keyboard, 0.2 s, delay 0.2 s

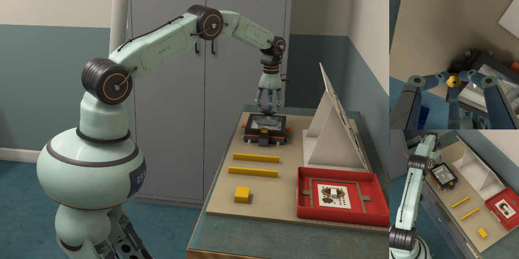R 293 541 1756, 0 100 0, -21 0 -98, 21, tips 0 -18 145, 16 9 146, -17 9 146. Base. Camera 617, 0 33 94, 100 -1 0

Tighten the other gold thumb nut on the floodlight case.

> e2 thumb 0 -14 6 index 17 9 9 middle -17 9 9
